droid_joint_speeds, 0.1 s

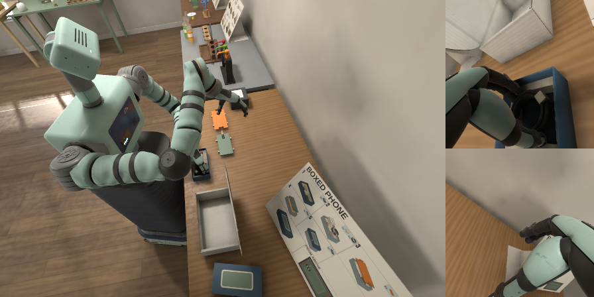R joints 97 20 -53 90 103 -134 127, 491 70 1155, 0 0 -100, 100 1 0, 81, tips 13 -10 103, 18 89 104, 3 90 105. L joints 19 28 -52 126 39 -91 54, 318 27 818, 0 0 -100, -76 65 0, 54, tips 12 -5 105, 17 -72 106, 4 -71 105. Torso joints 273. Base. Camera 569 -499 1692, -14 59 -79, 99 11 -9

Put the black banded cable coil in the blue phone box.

[0.00, 0.00, 0.00, 0.00, 0.00, 0.00, 0.00, 0.00, 0.000, 0.000, 0.000, 0.000, 0.000, 0.000, 0.000, 0.000, 0.000, 0.01, -0.02, 0.00, 0.00, 0.01, -0.04, 0.02, 0.50, -0.010, 0.050, 0.000, 0.010, -0.040, 0.000, 0.000, -0.010, 0.000, 0.000, 0.000, 0.000, 0.00]
